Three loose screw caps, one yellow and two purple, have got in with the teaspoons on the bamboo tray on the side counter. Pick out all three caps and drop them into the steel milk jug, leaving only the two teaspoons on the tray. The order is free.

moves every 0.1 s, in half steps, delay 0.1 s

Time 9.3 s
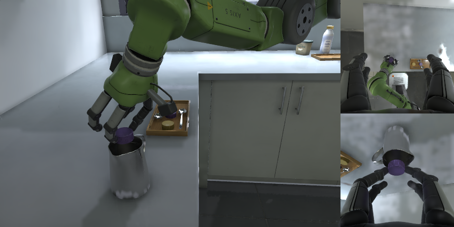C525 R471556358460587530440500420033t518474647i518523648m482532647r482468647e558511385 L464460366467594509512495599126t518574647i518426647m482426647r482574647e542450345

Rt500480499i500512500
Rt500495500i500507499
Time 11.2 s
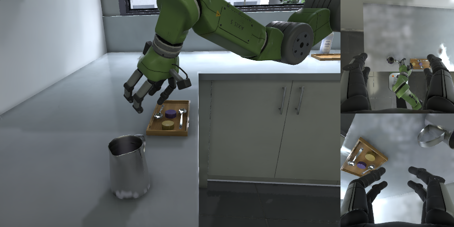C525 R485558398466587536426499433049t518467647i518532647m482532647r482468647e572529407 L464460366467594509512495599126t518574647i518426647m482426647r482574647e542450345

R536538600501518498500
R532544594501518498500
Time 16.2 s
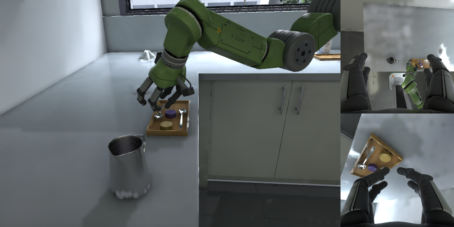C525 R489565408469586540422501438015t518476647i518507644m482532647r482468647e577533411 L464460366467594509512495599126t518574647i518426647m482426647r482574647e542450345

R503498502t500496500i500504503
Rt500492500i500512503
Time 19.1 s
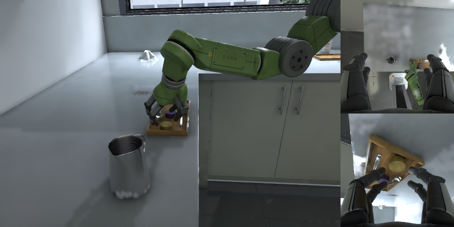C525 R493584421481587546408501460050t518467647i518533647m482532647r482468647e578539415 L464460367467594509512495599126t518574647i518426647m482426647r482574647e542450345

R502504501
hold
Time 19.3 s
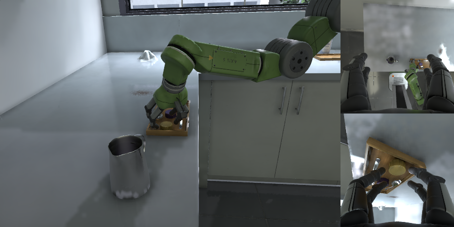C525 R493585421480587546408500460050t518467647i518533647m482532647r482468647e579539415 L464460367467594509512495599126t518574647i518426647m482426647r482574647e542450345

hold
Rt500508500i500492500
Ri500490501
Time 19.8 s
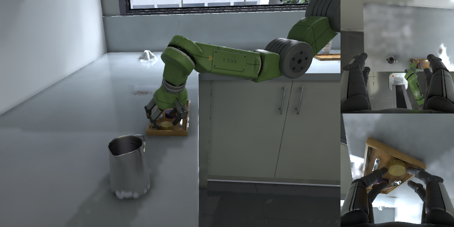C525 R493585421480587545408500460036t518474647i518526647m482532647r482468647e579539415 L464460367467594509512495599126t518574647i518426647m482426647r482574647e542450345

Rt500503499i500488499
Rt500505499
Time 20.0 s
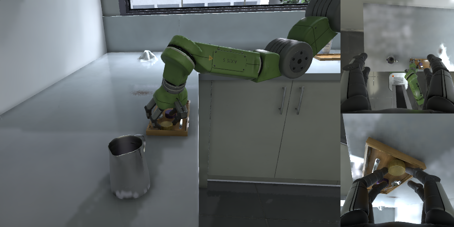C525 R493585421480587545408500460035t518473647i518524648m482532647r482468647e579539415 L464460367467594509512495599126t518574647i518426647m482426647r482574647e542450345

R503500500t500508498i500490498
Rt500511497
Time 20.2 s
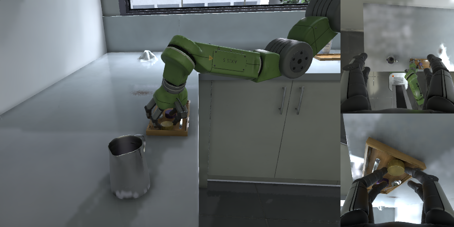C525 R493585421480587545408500460034t518473647i518522648m482532647r482468647e579539415 L464460367467594509512495599126t518574647i518426647m482426647r482574647e542450345

Rt500513496
Rt500514496
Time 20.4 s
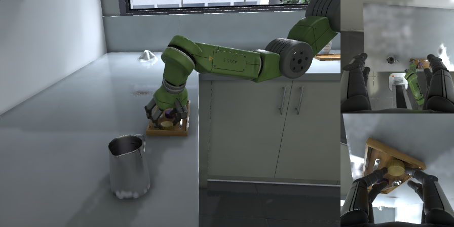C525 R493585421480587545408500460033t518474647i518523648m482532647r482468647e579539415 L464460367467594509512495599126t518574647i518426647m482426647r482574647e542450345

hold
hold
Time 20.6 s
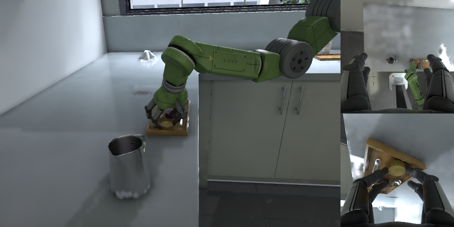C525 R493585421480587545408500460033t518476646i518525649m482532647r482468647e579539415 L464460367467594509512495599126t518574647i518426647m482426647r482574647e542450345

R501482498
R499464494
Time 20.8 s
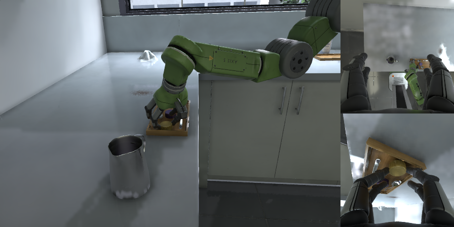C525 R493585421480587545408500460033t518477646i518526649m482532647r482468647e579539415 L464460367467594509512495599126t518574647i518426647m482426647r482574647e542450345

R495446481500494500500
R490434467500488500500
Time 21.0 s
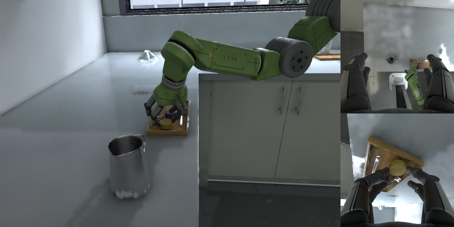C525 R492580420480587545409500460033t518478646i518526649m482532647r482468647e578537415 L464460367467594509512495599126t518574647i518426647m482426647r482574647e542450345

R486430450502484501500
R481434434502480501500
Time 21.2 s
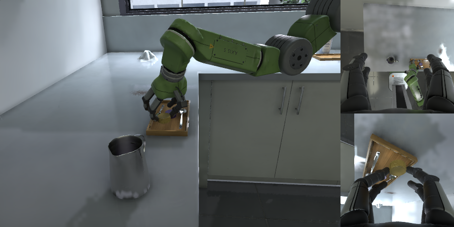C525 R491572415477587544411499455033t518478646i518526649m482532647r482468647e576534412 L464460367467594509512495599126t518574647i518426647m482426647r482574647e542450345

R478444421501478498500
R476452417501478498500
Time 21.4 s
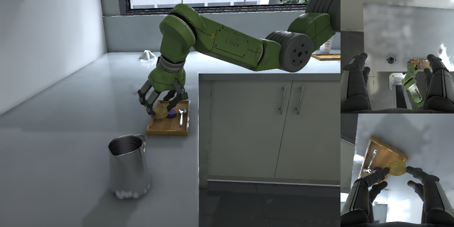C525 R488566407473587542415500447033t518478646i518526649m482532647r482468647e573531408 L464460367467594509512495599126t518574647i518426647m482426647r482574647e542450345

R474458416500478500500
R473464412499478502500
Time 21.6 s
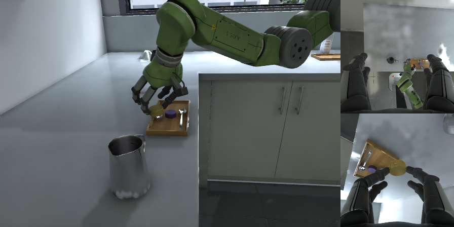C525 R485561398471586541420500441033t518478646i518526649m482532647r482468647e570527404 L464460367467594509512495599126t518574647i518426647m482426647r482574647e542450345

R474470411499476502500
R474476411500476500500
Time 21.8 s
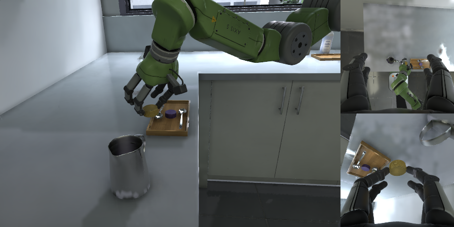C525 R482557388467586538425500434033t518478646i518526649m482532647r482468647e567524399 L464460366467594509512495599126t518574647i518426647m482426647r482574647e542450345

R472482409498478499500
R472486409497478500500
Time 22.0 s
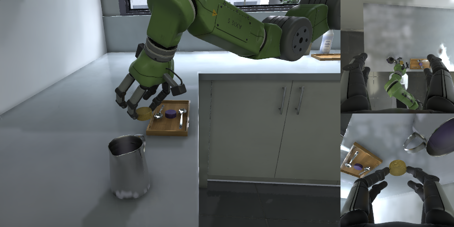C525 R478555378464586536431501428033t518478646i518527649m482532647r482468647e563520394 L464460366467594509512495599126t518574647i518426647m482426647r482574647e542450345

R478494419499482502500
R481500434499486502500
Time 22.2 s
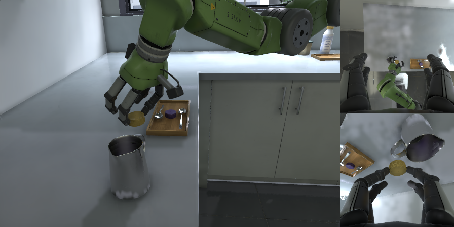C525 R475554368462587533437501423033t518478646i518527649m482532647r482468647e561516389 L464460366467594509512495599126t518574647i518426647m482426647r482574647e542450345

R486506453
R492510471
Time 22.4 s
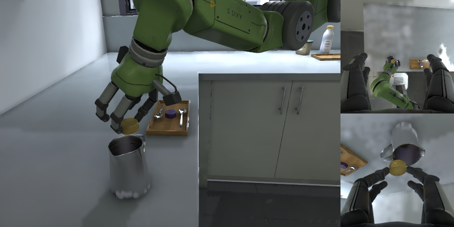C525 R473554361461586531440502420033t518478646i518527649m482532647r482468647e559513386 L464460366467594509512495599126t518574647i518426647m482426647r482574647e542450345

R497510488
R501506498
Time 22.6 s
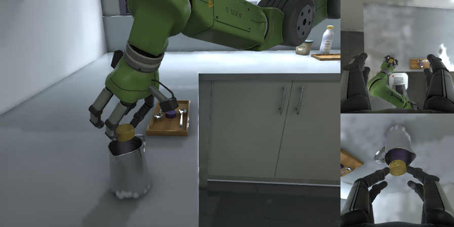C525 R472556358461587531440501420033t518478646i518527649m482532647r482468647e558512385 L464460366467594509512495599126t518574647i518426647m482426647r482574647e542450345

hold
R503500502
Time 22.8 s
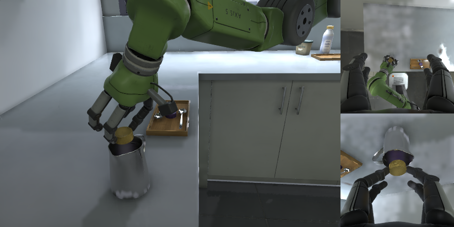C525 R472556358460587531440501420033t518478646i518527649m482532647r482468647e558512385 L464460366467594509512495599126t518574647i518426647m482426647r482574647e542450345

hold
hold
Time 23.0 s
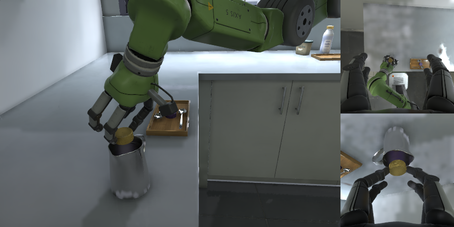C525 R472556358460587530440501420033t518478646i518527649m482532647r482468647e558512385 L464460366467594509512495599126t518574647i518426647m482426647r482574647e542450345

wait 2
R505498504
R503498505
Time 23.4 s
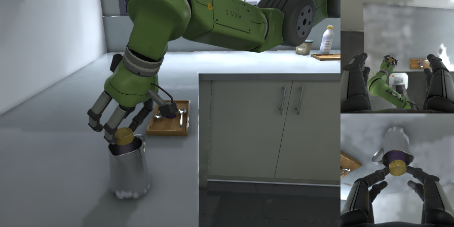C525 R472556358460587530440500420033t518478646i518527649m482532647r482468647e558513385 L464460366467594509512495599126t518574647i518426647m482426647r482574647e542450345

hold
R503498502
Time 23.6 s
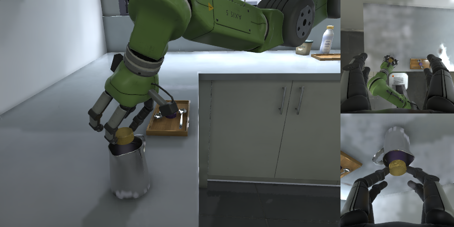C525 R472556358460587530440501420033t518478646i518527649m482532647r482468647e558513385 L464460366467594509512495599126t518574647i518426647m482426647r482574647e542450345

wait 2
Rt500485500i500509500
Rt500482499i500512500
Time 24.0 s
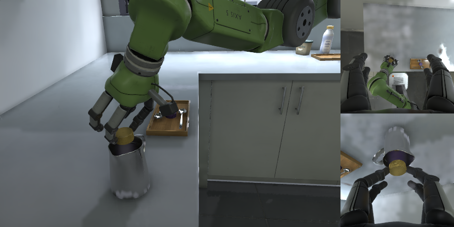C525 R472556358460587530440501420035t518476646i518527649m482532647r482468647e558513385 L464460366467594509512495599126t518574647i518426647m482426647r482574647e542450345

Rt500482499i500512500
Rt500494500i500505499
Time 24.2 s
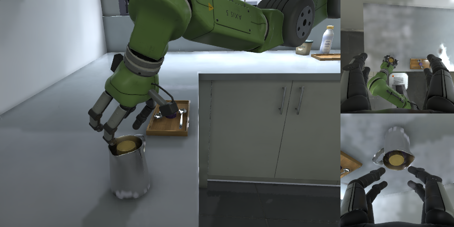C525 R472556358460587530440501420059t518461645i518536649m482532647r482468647e558513385 L464460366467594509512495599126t518574647i518426647m482426647r482574647e542450345

Rt500504501i500498498
Rt500507501i500496498
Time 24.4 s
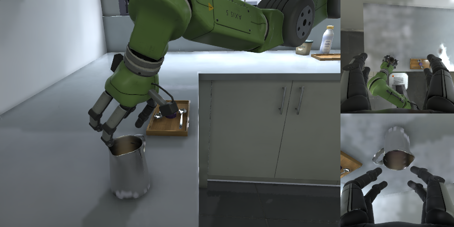C525 R472556358460587530440501420059t518461646i518536648m482532647r482468647e558513385 L464460366467594509512495599126t518574647i518426647m482426647r482574647e542450345

Rt500506501i500497499
hold
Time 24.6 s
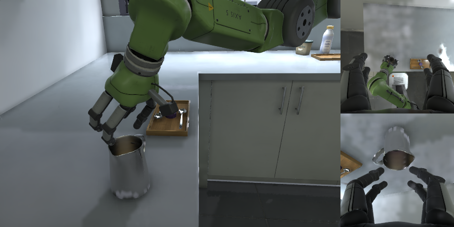C525 R472556358460587530440501420052t518466646i518534647m482532647r482468647e558513385 L464460366467594509512495599126t518574647i518426647m482426647r482574647e542450345

hold
hold
R506492518
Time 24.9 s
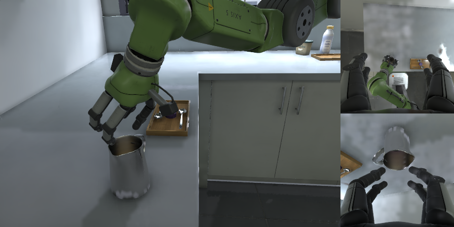C525 R472556358460587530440501420050t518467647i518533647m482532647r482468647e558513385 L464460366467594509512495599126t518574647i518426647m482426647r482574647e542450345

R511486534
R518486558499498502500
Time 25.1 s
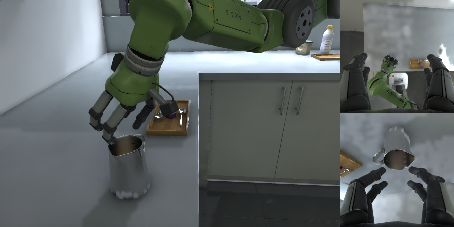C525 R472555360460587530440500420050t518467647i518533647m482532647r482468647e560515387 L464460366467594509512495599126t518574647i518426647m482426647r482574647e542450345

R522490576500494500500
R525498591500492500500
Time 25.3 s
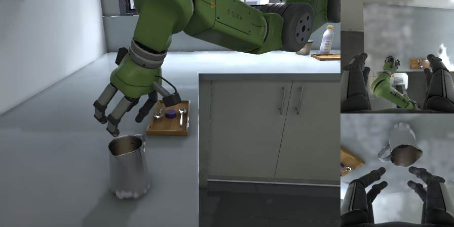C525 R474554367459587529441500419050t518467647i518533647m482532647r482468647e563520393 L464460366467594509512494599126t518574647i518426647m482426647r482574647e542450345

R529502599500492500500
R529506602501492498500
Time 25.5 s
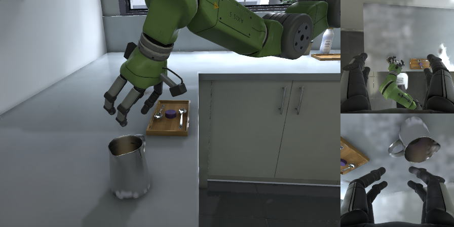C525 R477554377458587527444499417050t518467647i518533647m482532647r482468647e568525400 L464460366467594509512495599126t518574647i518426647m482426647r482574647e542450345

R529508602503492500500
R529512602503492500500
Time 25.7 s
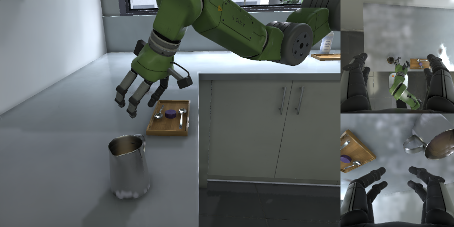C525 R480555388457587526447499415050t518467647i518533647m482532647r482468647e572530406 L464460367467594509512495599126t518574647i518426647m482426647r482574647e542450345

R528514601501490498500
R528516601501490498500
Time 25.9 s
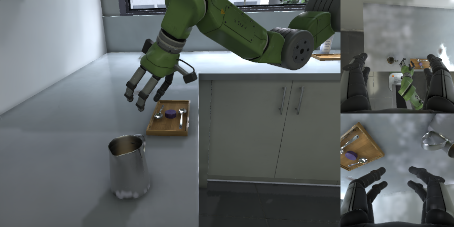C525 R483556399456587524451499413050t518467647i518533647m482532647r482468647e577534412 L464460367467594509512495599126t518574647i518426647m482426647r482574647e542450345

R529520599502492501500
R527524598502492501500
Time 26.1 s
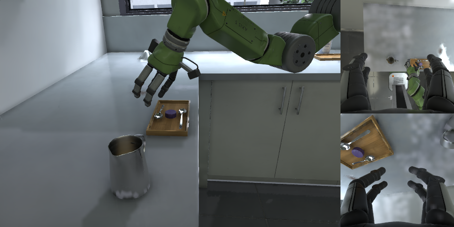C525 R486558410455587523454500411050t518467647i518533647m482532647r482468647e583537418 L464460367467594509512495599126t518574647i518426647m482426647r482574647e542450345

R528526596501492498500
R527532595501490498500
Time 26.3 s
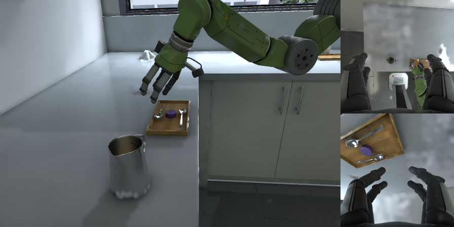C525 R489561421454587521457499410050t518467647i518533647m482532647r482468647e587540422 L464460367467594509512495599126t518574647i518426647m482426647r482574647e542450345

R525540588502490501500
R521544573502494501500
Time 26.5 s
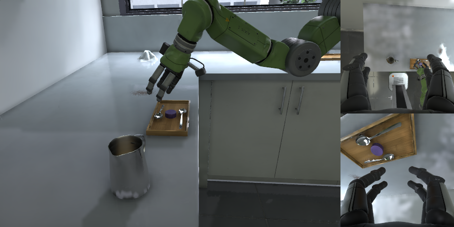C525 R491565431454587519461500408050t518467647i518533647m482532647r482468647e592542425 L464460367467594509512495599126t518574647i518426647m482426647r482574647e542450345

R518544555500496500500
R511538534
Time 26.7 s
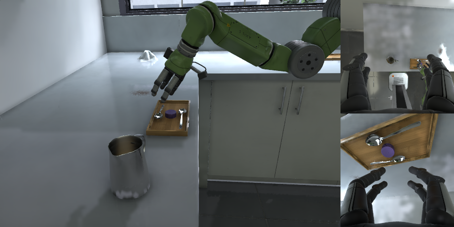C525 R493570439453587518463500407050t518467647i518533647m482532647r482468647e596544427 L464460367467594509512495599126t518574647i518426647m482426647r482574647e542450345

R508528516
R503518505
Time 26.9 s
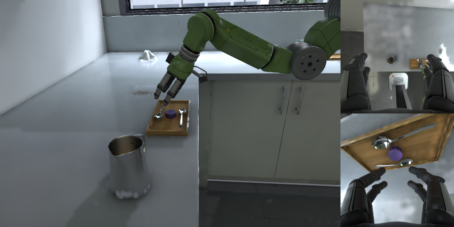C525 R494574442453587517464499407050t518467647i518533647m482532647r482468647e597545427 L464460367467594509512495599126t518574647i518426647m482426647r482574647e542450345

R502508501
hold
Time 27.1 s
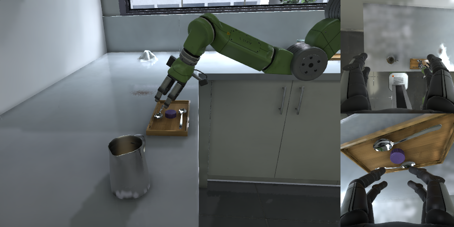C525 R494576442453587518464500407050t518467647i518533647m482532647r482468647e597545427 L464460367467594509512495599126t518574647i518426647m482426647r482574647e542450345

R504500498
hold
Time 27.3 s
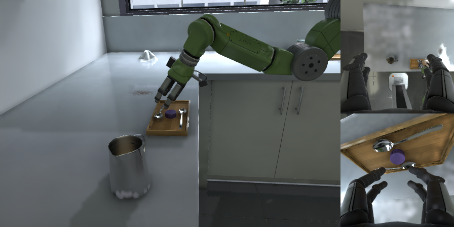C525 R494576442453587518464500407050t518467647i518533647m482532647r482468647e598545427 L464460367467594509512495599126t518574647i518426647m482426647r482574647e542450345

hold
hold
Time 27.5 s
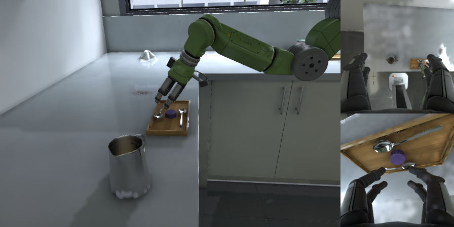C525 R494576442453587518464500407050t518467647i518533647m482532647r482468647e598545427 L464460367467594509512495599126t518574647i518426647m482426647r482574647e542450345

hold
R500498497
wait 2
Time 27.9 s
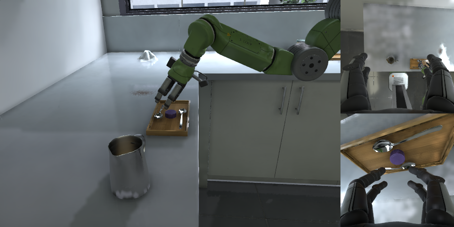C525 R494576442453587518464500407050t518467647i518533647m482532647r482468647e597545427 L464460367467594509512495599126t518574647i518426647m482426647r482574647e542450345

R501500498
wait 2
R504514498
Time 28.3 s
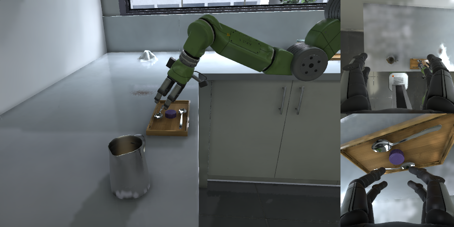C525 R494576442453587518464500407050t518467647i518533647m482532647r482468647e597545427 L464460367467594509512495599126t518574647i518426647m482426647r482574647e542450345

R507528498
R505532497
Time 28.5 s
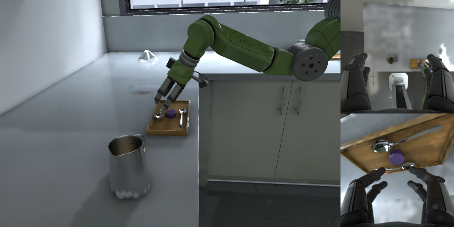C525 R494579442453587518464500407050t518467647i518533647m482532647r482468647e598546427 L464460367467594509512495599126t518574647i518426647m482426647r482574647e542450345

R503530500
R503522500
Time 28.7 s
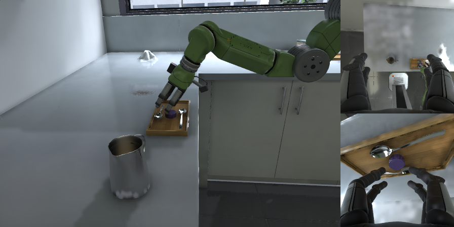C525 R495582441453587518464500407050t518467647i518533647m482532647r482468647e599546427 L464460367467594509512495599126t518574647i518426647m482426647r482574647e542450345

R503512500500502500500
hold
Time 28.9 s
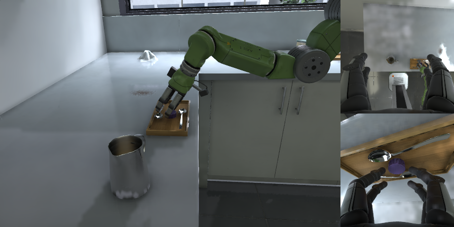C525 R495585441453587518463500407050t518467647i518533647m482532647r482468647e599547427 L464460367467594509512495599126t518574647i518426647m482426647r482574647e542450345

hold
hold
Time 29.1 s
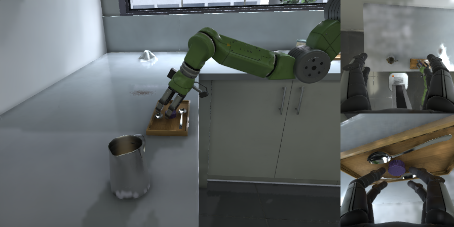C525 R495585442454587518463500407050t518467647i518533647m482532647r482468647e599547427 L464460367467594509512495599126t518574647i518426647m482426647r482574647e542450345

Rt500508500i500489500
hold
Ri500489500
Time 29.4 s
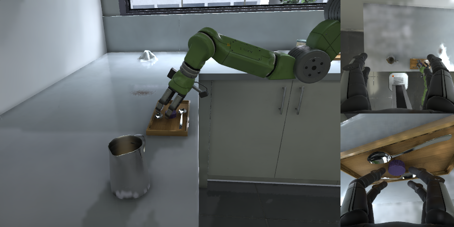C525 R495585442454587518463500407041t518471647i518528647m482532647r482468647e599547427 L464460367467594509512495599126t518574647i518426647m482426647r482574647e542450345

Ri500491499
Rt500504499i500487498
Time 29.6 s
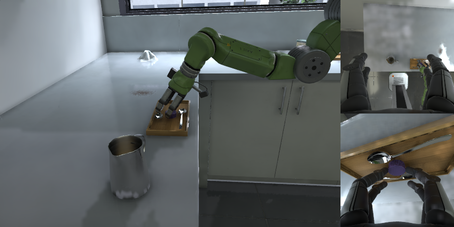C525 R495585442454587518463500407035t518473647i518525648m482532647r482468647e599547427 L464460367467594509512495599126t518574647i518426647m482426647r482574647e542450345

Rt500507498
Rt500510497
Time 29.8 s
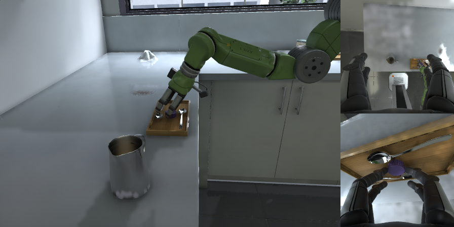C525 R495585442454587518463500407034t518472647i518523648m482532647r482468647e599547427 L464460367467594509512495599126t518574647i518426647m482426647r482574647e542450345

Rt500512497
Rt500514496
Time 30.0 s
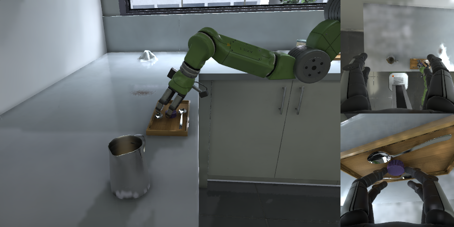C525 R495585442454587518463500407034t518473647i518523648m482532647r482468647e599547427 L464460367467594509512495599126t518574647i518426647m482426647r482574647e542450345

Rt500515495
hold
